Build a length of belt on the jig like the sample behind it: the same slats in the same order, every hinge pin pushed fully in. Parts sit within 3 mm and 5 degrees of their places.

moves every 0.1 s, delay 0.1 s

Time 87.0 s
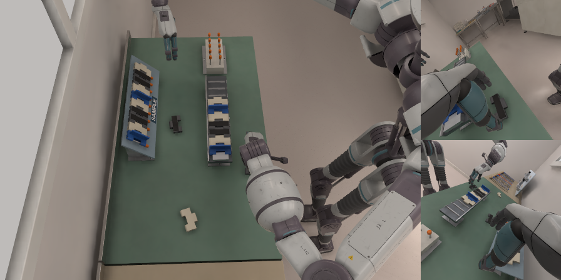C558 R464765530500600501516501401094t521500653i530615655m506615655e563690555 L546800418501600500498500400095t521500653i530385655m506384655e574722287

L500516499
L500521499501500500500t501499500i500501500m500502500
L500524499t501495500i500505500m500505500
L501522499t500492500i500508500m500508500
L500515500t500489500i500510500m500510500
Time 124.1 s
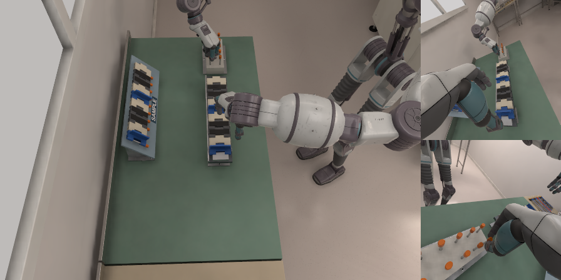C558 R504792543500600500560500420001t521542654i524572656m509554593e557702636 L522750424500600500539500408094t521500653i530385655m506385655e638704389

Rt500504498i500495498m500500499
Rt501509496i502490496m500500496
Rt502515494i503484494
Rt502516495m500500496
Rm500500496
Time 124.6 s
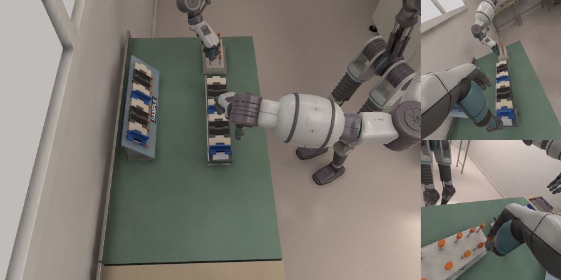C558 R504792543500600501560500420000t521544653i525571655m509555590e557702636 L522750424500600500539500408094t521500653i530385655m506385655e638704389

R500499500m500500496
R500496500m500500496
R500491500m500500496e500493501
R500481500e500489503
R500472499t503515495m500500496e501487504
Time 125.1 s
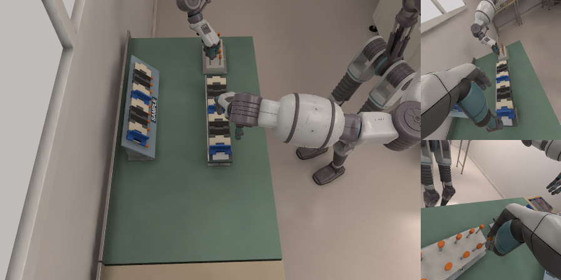C558 R505789543500600500560500420000t521544653i525571655m509555584e557701637 L522750424500600500539500408094t521500653i530385655m506385655e638704389

R501465496501499500500e500485503
R503462491502498502500m500501497e499483500
R509466482505496504500e496481493
R514470471508494506500e492479484
R519478459511491509500e486479472
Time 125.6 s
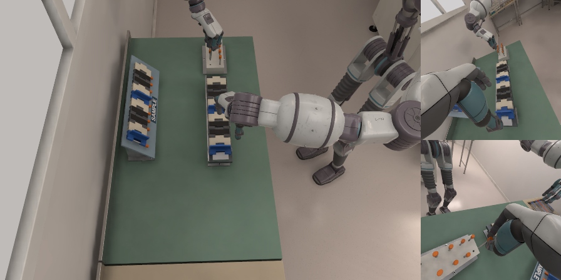C558 R507772538495600505563507423000t521545653i525571655m509556580e557693637 L522750424500600500539500408094t521500653i530385655m506385655e638704389

R523486453512490511500e484480465
R524491449512489512500e483480458
R524494449512490512500t504514495i502484494m500500499e484479452
R526499449511490512500e485482447
R526501449511490513500e487483444
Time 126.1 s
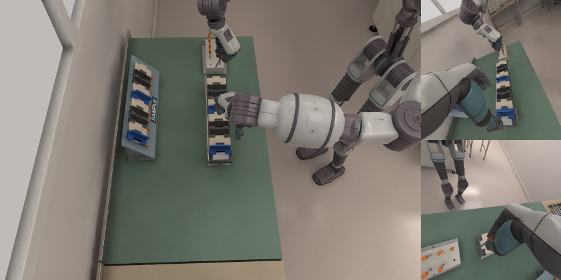C558 R516766516475595521571532438000t521545653i525571655m509556579e549682618 L522750424500600500539500408094t521500653i530385655m506385655e638704389

R526501449510489513500e490483441
R527502449510489513500e493484438
R526501449509489514500e496484437
R526502450508490515500e500486435
R526505451507490515500e503488434
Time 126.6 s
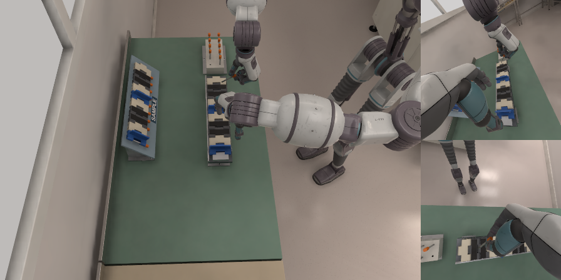C558 R530766488446579531569562462000t521544653i525570655m509556579e545673586 L522750424500600500539500408094t521500653i530385655m506385655e638704389

R525505452507489515500e507489433
R525512453506489515500e510496433
R524517454505490516500e514501435
R523521456504490517500e516507437
R523527458503489517500t505515496e515525444
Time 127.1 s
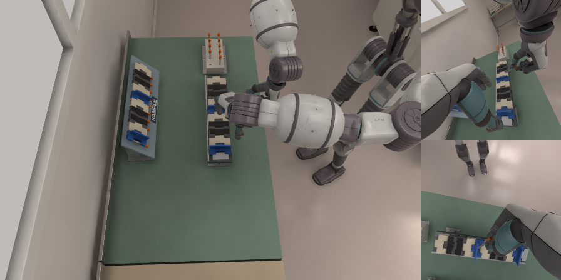C558 R542771463422556527553583481000t521544653i525570655m509556579e549670552 L522750424500600500539500408094t521500653i530385655m506385655e638704389

R523531459503489517500e515535447
R521529459503489517500e518541451
R521530459503489517500e520548454
R522531459503489517500e522558461
R521531460503489517500e524565466
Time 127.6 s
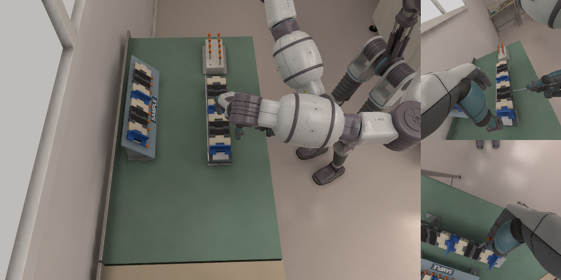C558 R552785441405529513528596494000t523544653i525570655m509556579e559687524 L522750424500600500539500408094t521500653i530385655m506385655e638704389

R518529462502490516500e526565473
R514526469502491513500e524558481
R508522476502493511500e520548488
R502515486501495508500e513534495
R500510493e507521500
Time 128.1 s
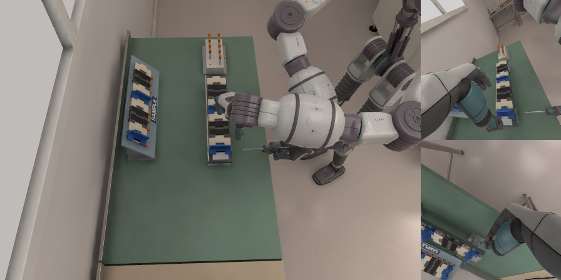C558 R560796423400505500505600500000t523544653i525570655m509556579e571717511 L522750424500600500539500408094t521500653i530385655m506385655e638704389

Re502509502
hold
hold
R499501500500499501500
hold
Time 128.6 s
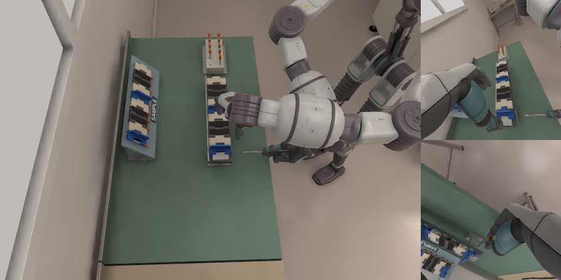C558 R559798422400503498503600500000t523544653i525570655m509556579e573723511 L522750424500600500539500408094t521500653i530385655m506385655e638704389

hold
hold
R498500500e500504502
R495499499e500508505
R490499498e499513507
R485499497500500501500e499516509
